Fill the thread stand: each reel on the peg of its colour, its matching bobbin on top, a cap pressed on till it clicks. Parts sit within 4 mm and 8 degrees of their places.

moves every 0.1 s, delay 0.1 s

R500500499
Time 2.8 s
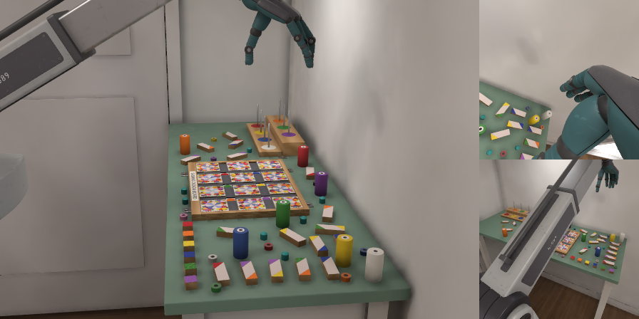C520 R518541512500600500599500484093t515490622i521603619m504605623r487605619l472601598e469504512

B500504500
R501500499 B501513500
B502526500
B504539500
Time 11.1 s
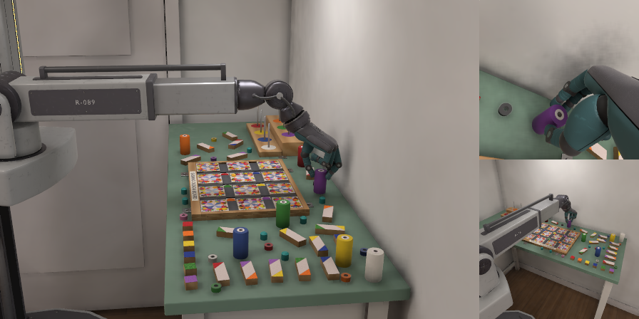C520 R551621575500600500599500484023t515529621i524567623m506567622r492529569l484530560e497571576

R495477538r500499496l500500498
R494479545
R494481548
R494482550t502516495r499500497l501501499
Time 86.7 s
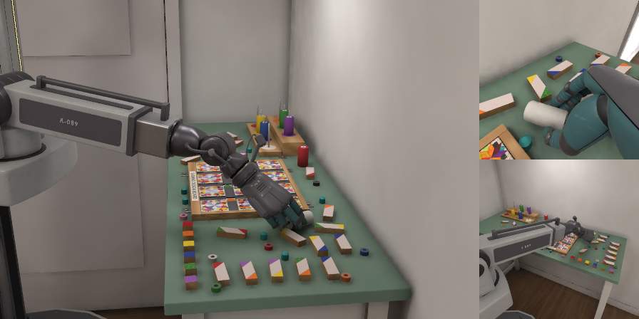C520 R530632528550581530551500414028t515526622i524569623m507569623r491532578l482532570e464591541

Rt502518494i499491498m499491496l502499496
Rm499492497r500499496l502499496
Rr500499496l502500496
Rt501516495r500499496l501499496
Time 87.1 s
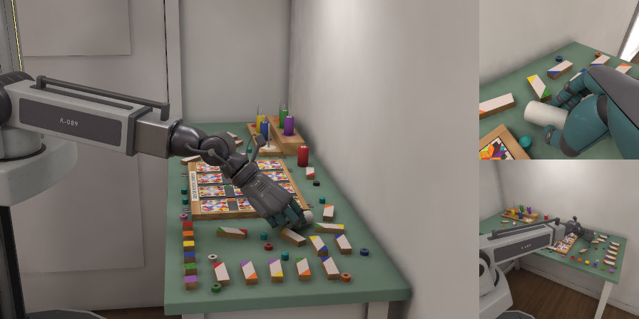C520 R530632528550581530551500414025t515528621i524568623m506568622r491531575l483531566e464591541

Rr500499496l501499496
Rr500499496l501499496
hold
R501494500r500499496l500500497
R501483500
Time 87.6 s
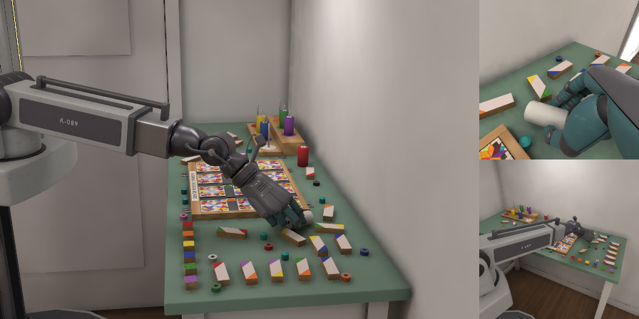C520 R530631528550581530551500414025t515528621i524567623m506568622r492529569l484530559e464590541

R500476499m500492497r500499496
R500474499r500500496l500501499
R501475499
R501474500
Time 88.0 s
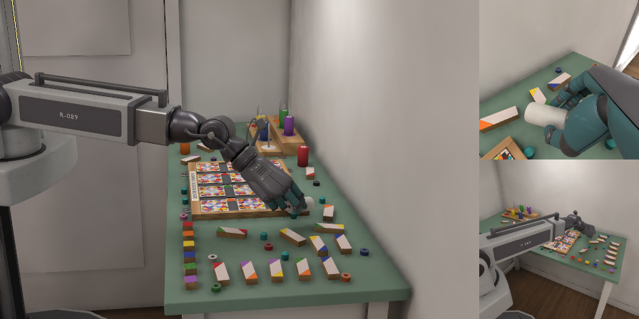C520 R530620528550581530551500414025t515528621i524567623m506568622r492529566l483531557e464581541

R500480500498500503500r500500497l501500500
R500491501495500509500
R501498501492500513500
R500500501491500514500
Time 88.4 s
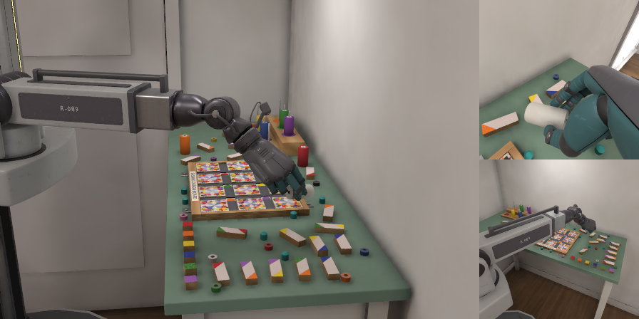C520 R530615528540588524551500414025t515528621i524567623m506568622r492528565l483531556e468573544

R500499501492500515500
R500500501492500515500
R500500501491500515500
R500500501491500515500t500515495i499492498
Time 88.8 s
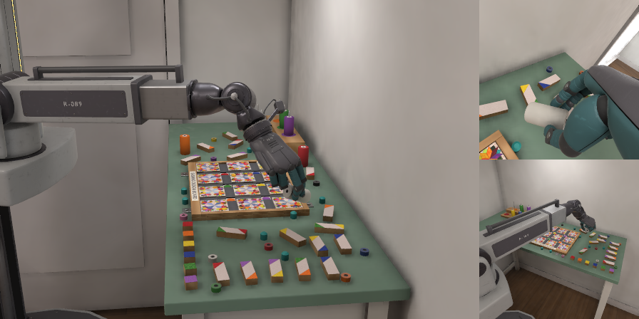C520 R529615528519597511551500414025t515528621i524567623m506568622r492528564l483531556e477569548

R500500501491500515500
R500500501492500514500
R500500501492500514500
R500501502491500515500
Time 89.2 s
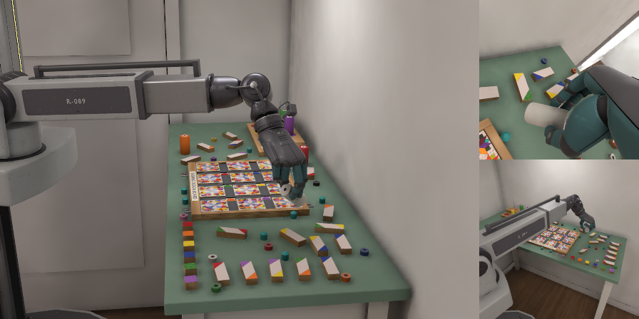C520 R527615528497600498551500414025t514528621i524567622m506568622r492528564l483531556e487567554

R500501502491500515500
R499501501492500515500
R500501501492500515500
R500502501491500515500
